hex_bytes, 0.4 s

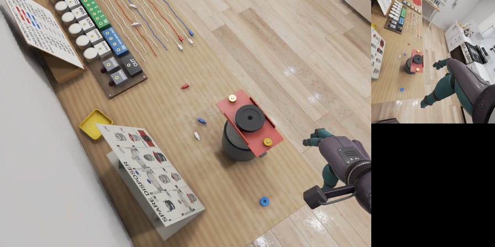R 246 636 180, 0 100 0, -9 0 100, 96, tips 15 -12 123, 23 106 124, 6 106 125, -10 40 66, -22 39 60. Base. Camera 1207, -4 91 41, 100 5 0

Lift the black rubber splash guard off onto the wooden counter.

8048058038008008000008008008008008008008008008008008008008008008008525518EB
